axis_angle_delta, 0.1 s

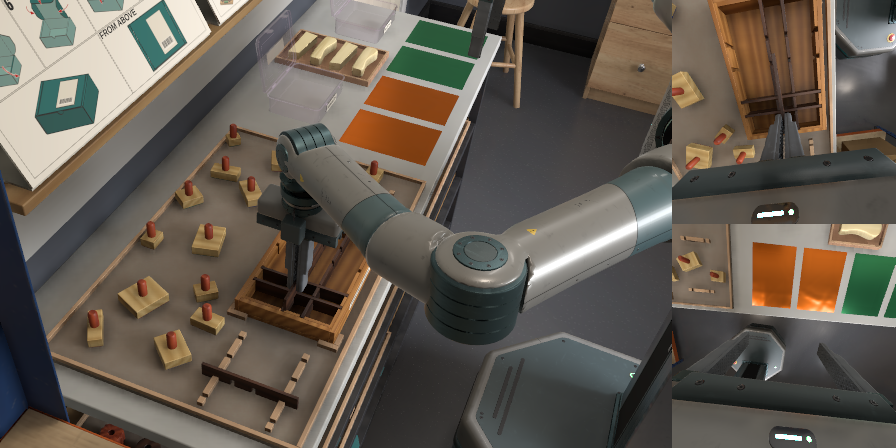R 482 -202 261, 0 0 -100, 0 -100 0, 128. L 583 432 79, 0 0 -100, -100 -5 0, 4. Base. Camera 251 1202 953, 25 -70 -66, -91 -40 8

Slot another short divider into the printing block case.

right position: 0.0 0.0 0.0; rotation: 0.75 -0.66 -0.04 0.1
left position: 0.9 -2.9 0.1; rotation: 0.00 0.01 -1.00 18.5; gripper: 0.0
base: 0.0 0.0 0.0
